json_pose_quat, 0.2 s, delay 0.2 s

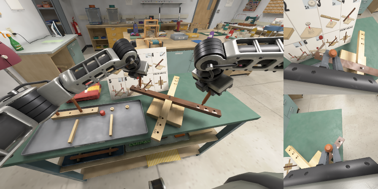R 347 -362 209, 11 -61 -78, -98 -18 -1, 13. L 552 -106 199, 56 -35 -76, -53 -85 0, 13. Base. Head -13 43. Camera 121 -18 462, 72 -16 -68, -22 -98 0
{"right": {"position": [0.347, -0.362, 0.209], "rotation": [0.208, 0.725, -0.606, 0.254], "gripper": 0.013}, "left": {"position": [0.552, -0.106, 0.199], "rotation": [0.095, 0.901, -0.259, 0.336], "gripper": 0.013}, "base": [0.000, 0.000, 0.000], "head": [-0.219, 0.745]}

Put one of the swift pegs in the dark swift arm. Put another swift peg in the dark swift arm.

{"right": {"position": [0.338, -0.389, 0.198], "rotation": [0.217, 0.712, -0.619, 0.251], "gripper": 0.000}, "left": {"position": [0.552, -0.105, 0.200], "gripper": 0.000}, "head": [-0.218, 0.744]}
